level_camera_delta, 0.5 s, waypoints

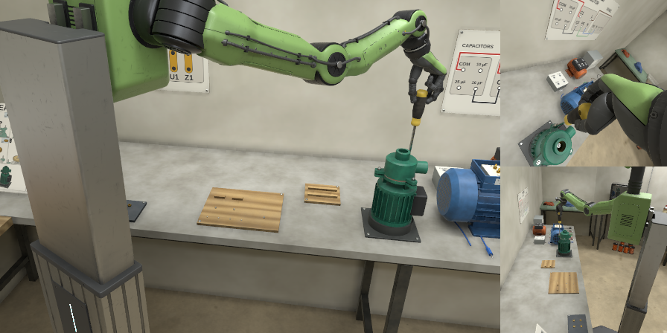R 480 382 1169, -7 100 -6, 96 8 28, 26, tips 15 26 124, 24 68 125, 6 66 124, -10 43 55. Base. Camera 767, 1 46 89, 100 -2 0

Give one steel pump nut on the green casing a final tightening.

R500501500532553502485t502519495i499491497m500491497r500500500 B500500500
